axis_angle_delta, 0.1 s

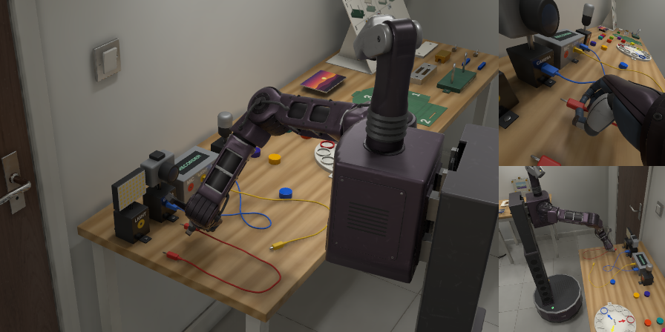R 535 -243 36, 45 -5 -89, -11 -99 0, 0, tips 15 28 91, 15 49 92, 5 29 64, -8 35 47, -17 32 45. Base. Camera -153 1075 1128, 32 -79 -52, -92 -39 2

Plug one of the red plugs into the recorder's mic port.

position: 0.0 -0.4 0.4; rotation: 1.00 0.01 0.00 0.8; thumb: 0.4 2.7 -2.2; index: 0.7 -2.7 -2.6; middle: 0.0 0.0 0.0; ring: 0.0 -0.1 0.0; little: 0.0 0.0 0.0
base: 0.0 0.0 0.0
